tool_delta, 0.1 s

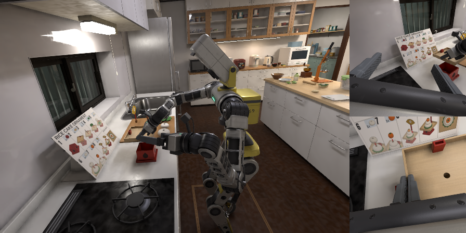R -248 482 888, -73 68 0, 0 0 100, 4. L -96 305 555, -87 7 49, 48 37 80, 110. Base. Camera 622, -3 38 92, 100 7 0

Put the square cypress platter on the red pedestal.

R485456487500500500496 L500500500500500500500
